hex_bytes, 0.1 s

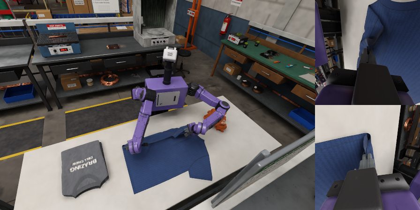R -135 1016 639, -25 80 54, -35 -60 72, 3. L 305 953 766, -26 80 54, 34 60 -72, 4. Base. Camera 1909, 5 67 74, 100 -7 0

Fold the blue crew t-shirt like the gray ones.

7F97CC8037C87FD7FFFFD7FD87D80B8337FF802EE3800800800
